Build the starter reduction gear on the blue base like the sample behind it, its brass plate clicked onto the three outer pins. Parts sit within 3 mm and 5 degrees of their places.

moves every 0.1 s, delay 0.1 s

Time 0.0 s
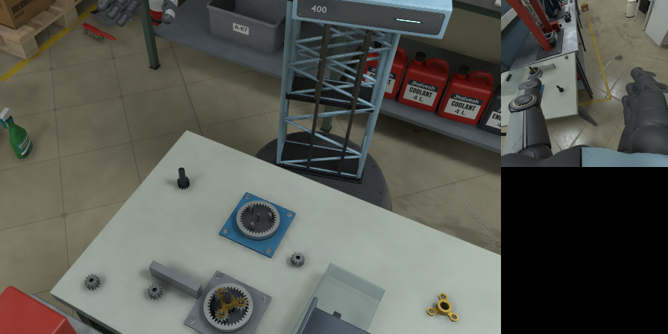C550 R440653493462547420422529555152t500408676i530590678m500590678r470590678e508513550

hold
Ri500503499r500503499
Ri500513494r500513494
Ri500520490r500520490
Ri500527483r500527483
Ri500521485r500521485
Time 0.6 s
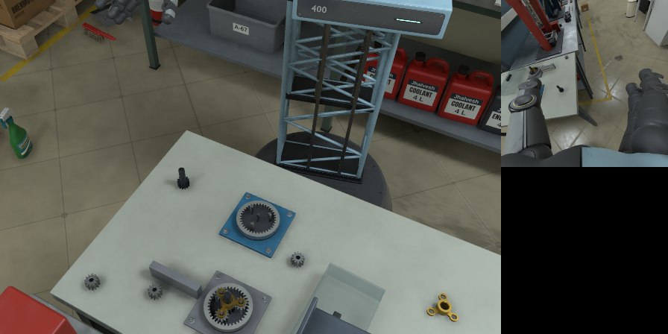C550 R440653493462547420422529555152t500408676i530606671m500590678r470606671e508513550

Ri500514489r500514489
Ri500507494r500507494
hold
hold
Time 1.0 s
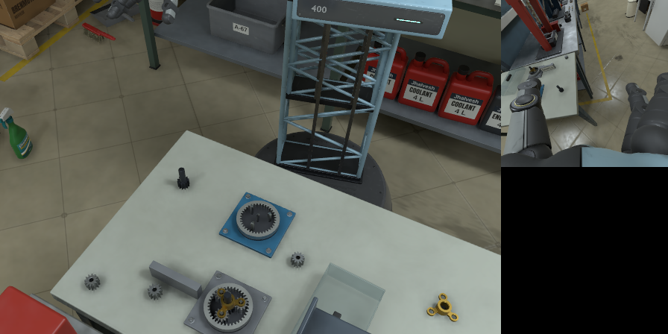C550 R440653493462547420422529555152t500407676i530624657m500590678r470624657e508513550

R500500497501499499500t500504500m500497500
R499500493503498498500t500507500m500493500
R498500486506496496500t500510500m500490500
R498500479509494493500t500510499m500490499
R498502470513492491500t500509499m500490499
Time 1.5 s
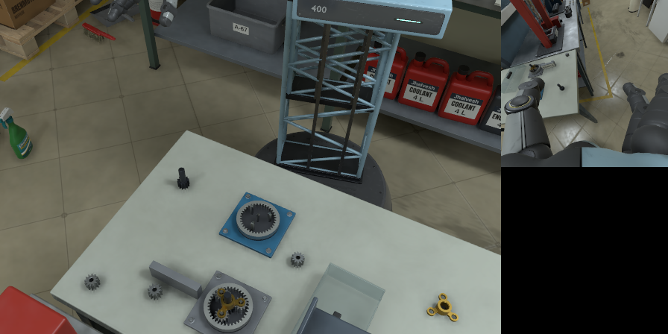C550 R440653490466551421421529554145t500415676i530625657m500583679r470625657e510512547

R496503463516491490500t500508500m500490500
R495503459516492490500t500507500m500490500
R496503459516493492500t500506500m500489500
R497504461515494494500t500507500m500489500e496501477
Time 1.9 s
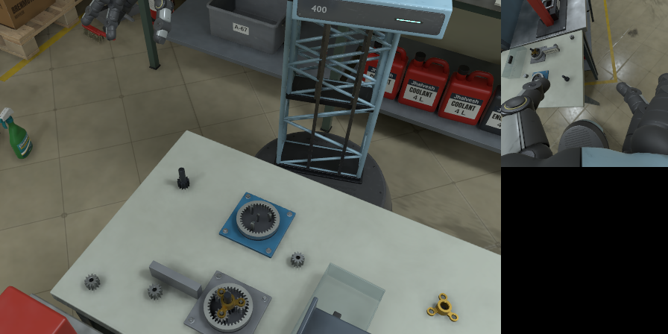C550 R438655475483570431419530550122t500425676i530625657m500570678r470625657e512510537

R497504463513496495500t500507500m500489500e493503480
R496505466511497496500t500508499m500489500
R497505466510497497500t500509499m500489500
R498505466510497499500t500509500m500489500
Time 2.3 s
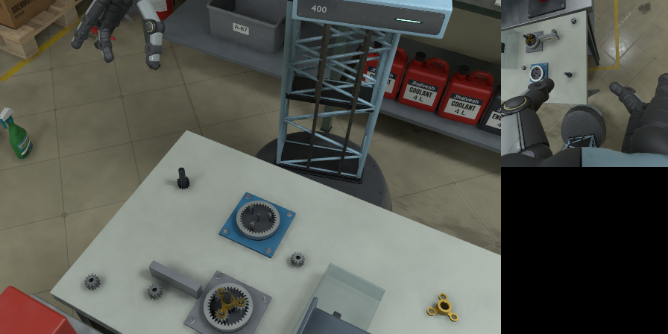C550 R437657460494583445418527550100t500433676i530625657m500556678r470625657e510511528

R499506466510498500500t500509500m500488500
R498507466509499500500t500509500m500488500
R497507465508500501500t500509500m500488500
R498508465508501502500t500509500m500489500
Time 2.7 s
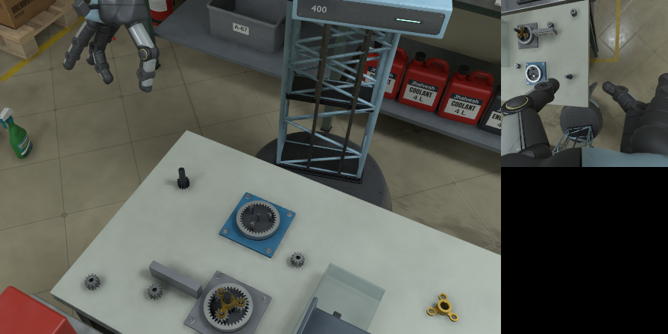C550 R436660445497590457416521551076t500443676i530625657m500542678r470625657e507513514

R499508465507501503500t500510500m500495500
R499509464507501504500t500511500m500495500
R498510464506502505500t500512500
R498510463505502506500t500512500m500497500
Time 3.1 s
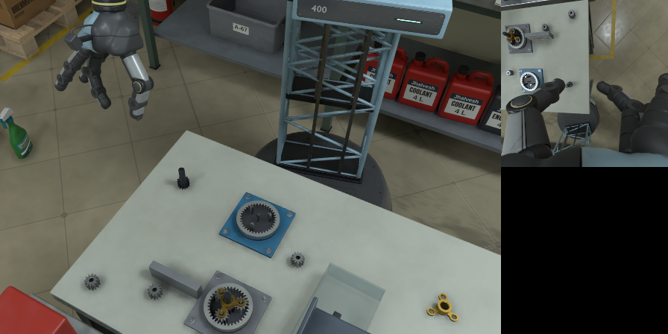C550 R435663430493594467417513554056t500453676i530625657m500533678r470625657e507517500

R498511465505503507500t500508500m500499500
R498512466504503508500t500507499i500498502m500487497r500498502
R499513466503503508500t500501500i500501500m500499500r500501500
R499514465502504508500t500503500
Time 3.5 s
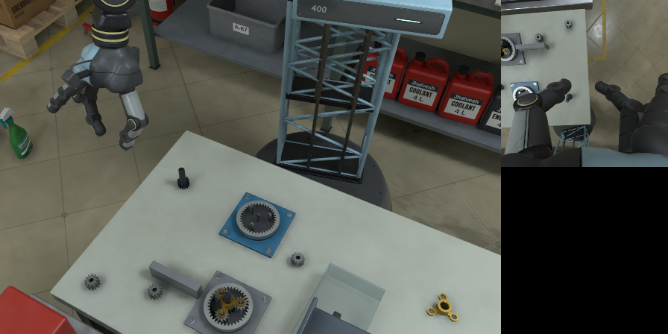C550 R433668415483595474418501557040t500464676i530624657m500528677r470624657e511522483

R498516463501505510500t500503500e515517460
R498519460500505512500e516519459
R497522459498505512500e519523455
R497526458495506513500m500501500e522528451
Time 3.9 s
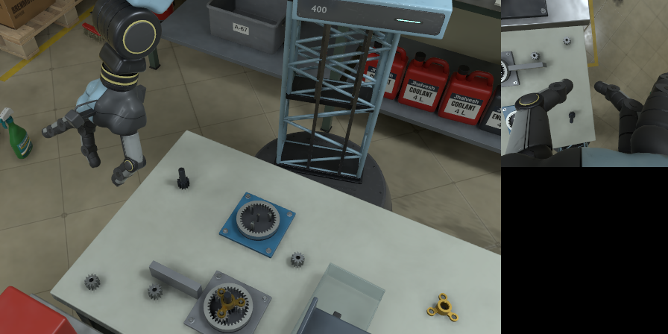C550 R432675399469592477422490562038t500467676i530624658m500529678r470624658e517529466

R497531458492505513500i500501499r500501499
R496537460488502512500
R495540465485499510500
R495536476485497507500
